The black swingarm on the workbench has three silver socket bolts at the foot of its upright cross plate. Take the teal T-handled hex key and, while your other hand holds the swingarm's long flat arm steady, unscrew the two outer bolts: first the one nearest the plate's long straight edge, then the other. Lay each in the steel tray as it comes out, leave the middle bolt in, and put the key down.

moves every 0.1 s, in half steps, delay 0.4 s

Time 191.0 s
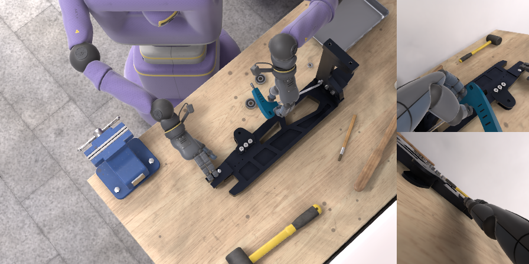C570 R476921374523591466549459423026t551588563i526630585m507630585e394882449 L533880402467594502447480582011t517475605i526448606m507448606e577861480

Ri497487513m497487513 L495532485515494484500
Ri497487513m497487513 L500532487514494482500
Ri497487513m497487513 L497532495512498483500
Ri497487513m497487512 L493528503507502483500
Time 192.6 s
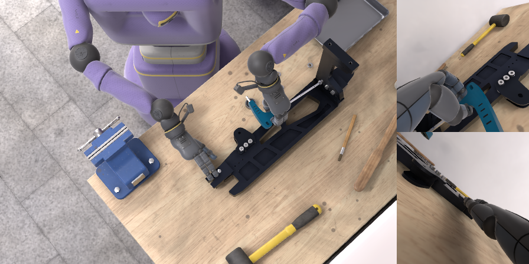C570 R476921374523591466549459423026t551588563i526630584m507630584e394882449 L532894399502600497438504578011t517475605i526448606m507448606e572862472

Ri497487513m497487513 L499506503441492455500
Ri497487513m497487513 L499506503453494462500
Ri497487513m497487513 L498504505464496471500
Ri497487513m497487513 L492502502482498484500
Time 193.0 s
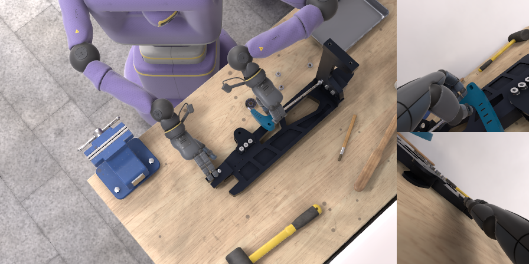C570 R476921374523591466549459423026t551588563i526630585m507630585e394882449 L533895398536582456443557560011t517475605i526448606m507448606e571866470

Ri497487512m497488512 L485500492501498497500e484496481
Ri497488512m497488512 L479496488519502513500e490484487
Ri497488512m497488512 L477490493532510525500
Ri497487512m497488512 L481486502544514537500
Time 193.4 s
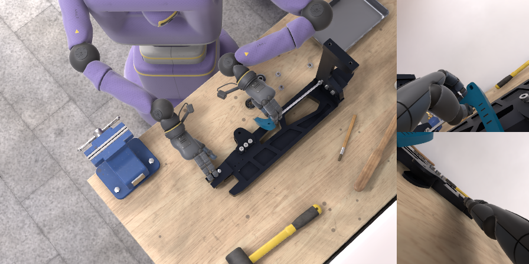C570 R476921374523591466549459423026t551588563i526630585m507630585e394882449 L533896398550564441453577544011t517475605i526448606m507448606e568871466

Ri497488512m497488512 L483482506555518547500
Ri497488512m497488511 L484480508562520550500
Ri497488512m497488511 L488476508562522552500
Ri497487512m497488511 L492476506562522552500
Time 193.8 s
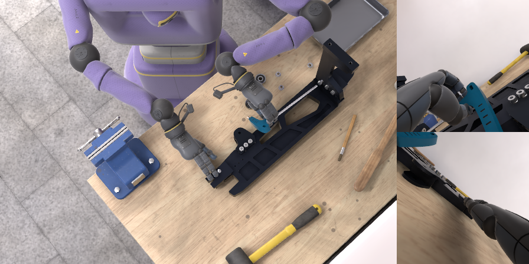C570 R476921374523591466549459423026t551588563i526630585m507630585e394882449 L528895397531586459444551565011t517475605i526448606m507448606e568867467

Ri497487512m497487512 L494478505549516543500e497482499
Ri497487512m497487512 L496486506534512530500
Ri497487512m497487512 L498492505518506516500
Ri497486513m497487513
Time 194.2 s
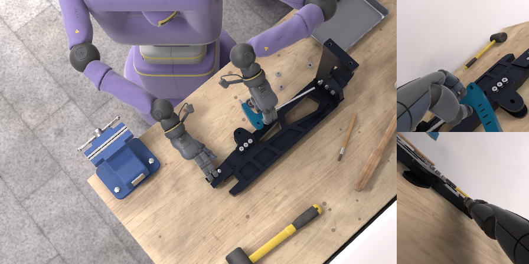C570 R476921374523591466549459423026t551588563i526630584m507630584e394882449 L525891400496600496445501584011t517475605i526448606m507448606e571863471

Ri497486513m497487512
Ri497486513m497487512
Ri497486514m497487513
Ri497486514m497487513
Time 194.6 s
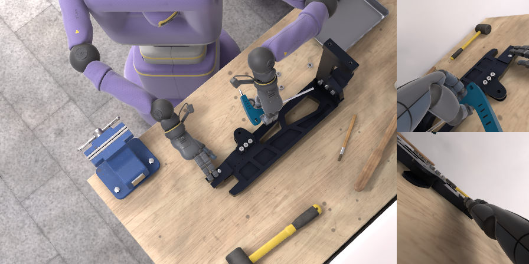C570 R476921374523591466549459423026t551588563i526630584m507630584e394882449 L524889401482598513451480585011t517475605i526448606m507448606e571861471

Ri497486514m497487513 L507490501497498504500
Ri497487513m497487513 L523474502493494512500
Ri497487513m497487513 L537464503487490519500
Ri497487513m497487512 L538464502488488521500
Ri497487512m497488512 L529472501492490515500
Ri497487512m497488512 L514484502494494507500
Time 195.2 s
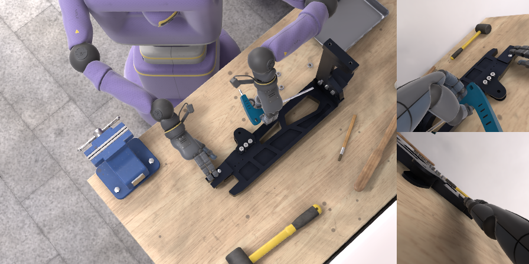C570 R476921374523591466549459423026t551588563i526630585m507630585e394882449 L525888401480597512450480585011t517475605i526448606m507448606e572861473

Ri497487512m497488512 L504492505
Ri497487512m497487512 L500496504
Ri497487512m497487512 L500494504
Ri497487512m497487512 L501492506
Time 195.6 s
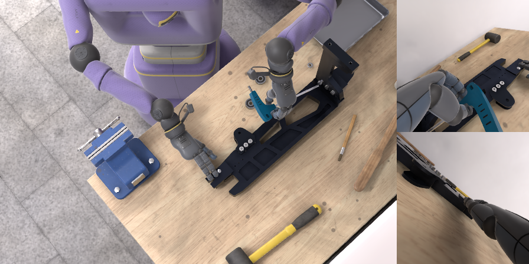C570 R476921374523591466549459423026t551588563i526630585m507630585e394882449 L532882401467594502447480582011t517475605i526448606m507448606e576862479

Ri497487512m497488512 L501488506
Ri497487512m497488512 L500488504
Ri497487512m497488512 L499492503502500499500
Ri497487512m497488512 L497498499503500496500
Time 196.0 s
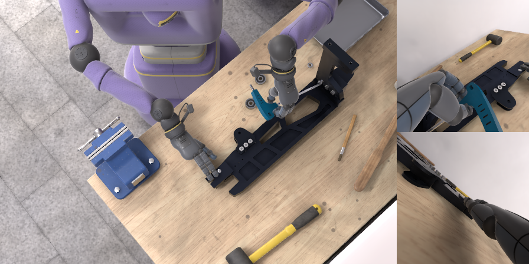C570 R476921374523591466549459423026t551588563i526630585m507630585e394882449 L533881401467594502447480582011t517475605i526448606m507448606e576862479

Ri497487512m497488512 L496508495506498493500
Ri497487512m497488512 L495522489510494489500
Ri497487512m497488512 L496532486515492484500
Ri497487512m497488512 L498534486514494482500
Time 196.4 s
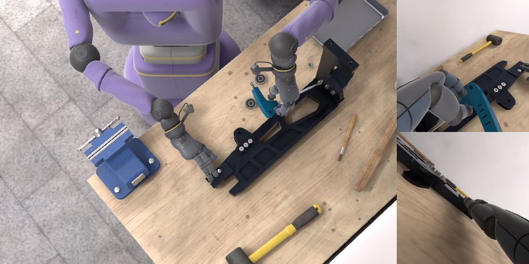C570 R476921374523591466549459423026t551588563i526630585m507630585e394882449 L533880402468595502446480582011t517475605i526448606m507448606e576861479

Ri497487512m497488512 L498532492512496483500
Ri497488512m497488512 L494530501507502483500
Ri497488512m497488512 L492522506505504487500
Ri497487513m497488512
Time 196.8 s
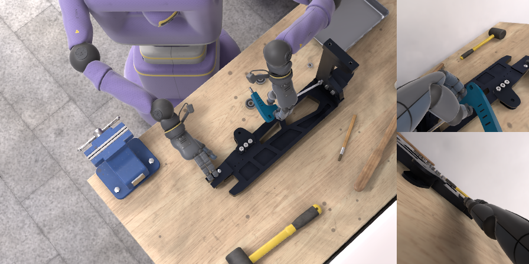C570 R476921374523591466549459423026t551588563i526630585m507630585e394882449 L533886399477597509441479578011t517475605i526448606m507448606e572861473

Ri497487513m497488513
Ri497487513m497487513
Ri497487513m497487512
Ri497488512m497489511 L500502504497500493500
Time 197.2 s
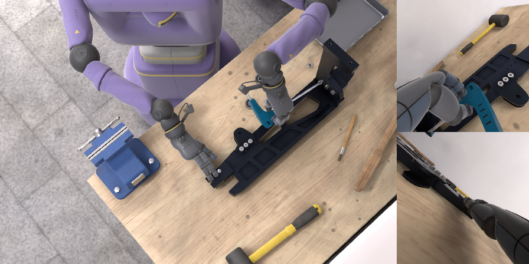C570 R476921374523591466549459423026t551588563i526630584m507630584e394882449 L532891399486598513440481578011t517475605i526448606m507448606e571862471

Ri497488512m497488512 L496512506486500485500
Ri497487512m497488512 L495514509472498474500e507500510
Ri497487512m497488512 L499510507455494462500
Ri497487512m497488512 L502506504443490454500
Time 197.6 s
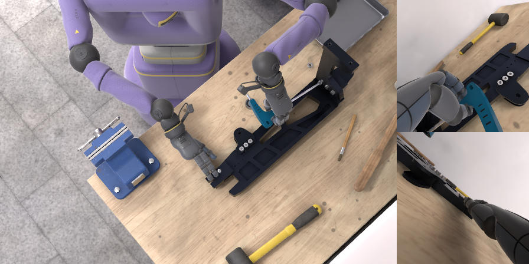C570 R476921374523591466549459423026t551588563i526630585m507630585e394882449 L532891399488598512440483578011t517475605i526448606m507448606e571862471

Ri497487512m497488512 L504508503437490452500
Ri497487512m497488512 L502506504437490452500
Ri497487512m497488512 L500508504442492452500
Ri497487512m497488512 L499508503450494460500
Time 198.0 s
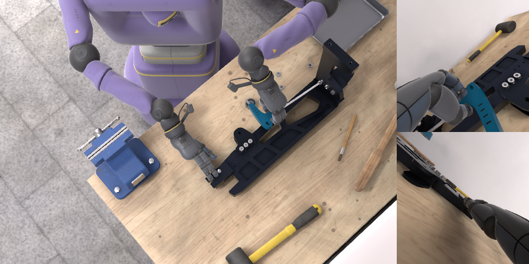C570 R476921374523591466549459423026t551588563i526630584m507630584e394882449 L532894399518596477438529573011t517475605i526448606m507448606e572864472

Ri497487512m497488512 L497504504461496470500e483516479
Ri497487512m497488512 L495502503478498482500
Ri497487512m497488512 L486498493497498495500
Ri497487512m497488512 L479496488515502508500
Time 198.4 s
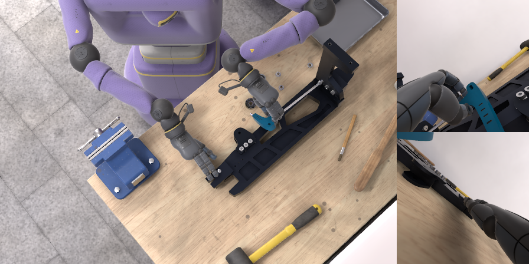C570 R476921374523591466549459423026t551588563i526630584m507630584e394882449 L533895398544573447448568552011t517475605i526448606m507448606e569869468

Ri497487512m497488512 L477492493529508524500
Ri497487512m497488512 L483488501543512535500
Ri497487512m497488512 L486484509554516543500
R492526506i497487512m497488512 L487480510559520549500
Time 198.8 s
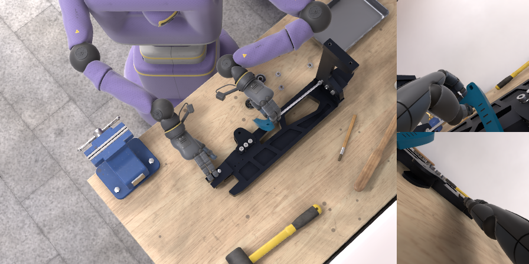C570 R476921374523591466549459423026t551588563i526630585m507630585e394882449 L531896397548568444451573548011t517475605i526448606m507448606e566870465

Ri497487512m497488512 L490476511562522552500e519472526
Ri497487512m497488512 L494474510563522554500e510474515
Ri497487513m497488512 L500476509553518546500
Ri497487513m497488512 L505480506535512536500
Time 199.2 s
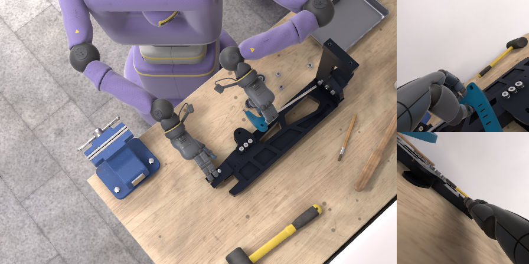C570 R476921374523591466549459423026t551588563i526630585m507630585e394882449 L527894399518594472442534574011t517475605i526448606m507448606e570865470

Ri497487513m497488512 L513476505515502526500
Ri497487513m497487512 L525468501500494522500
Ri497487513m497487513 L529466500492490520500
Ri497487513m497487513 L528470498490490516500
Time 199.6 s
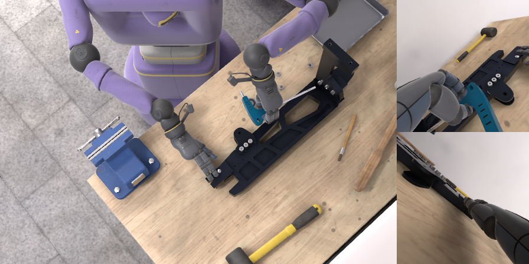C570 R476921374523591466549459423026t551588563i526630584m507630584e394882449 L526889401482598510450482585011t517475605i526448606m507448606e572862472

Ri497487513m497487512 L519478498492492511500
Ri497487513m497487512 L508490503
Ri497487513m497487512 L502496504
Ri497487513m497487512 L500496504
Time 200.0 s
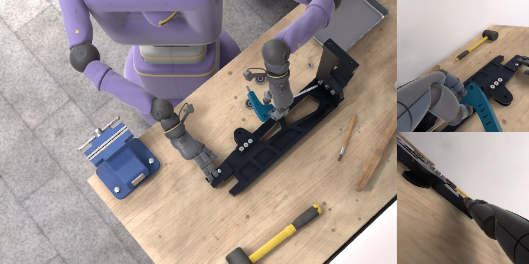C570 R476921374523591466549459423026t551588563i526630584m507630584e394882449 L531883401469595504448480583011t517475605i526448606m507448606e575862477

Ri497487512m497487512 L500494504
Ri497487512m497487512 L501490506
Ri497487512m497487512 L501490506
Ri497487512m497487512 L501490506
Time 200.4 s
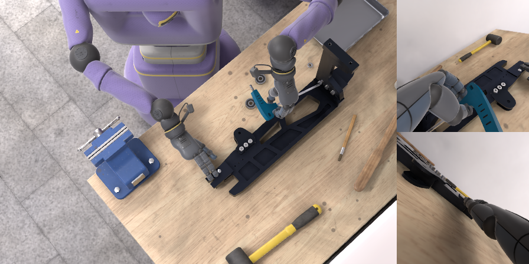C570 R476921374523591466549459423026t551588563i526630585m507630585e394882449 L533881401467594502447480582011t517475605i526448606m507448606e576862479

Ri497487513m497487512 L499494503
Ri497487513m497487512 L497500499503498496500
Ri497487513m497487513 L497512493509496491500
Ri497487513m497487513 L496524486513494485500
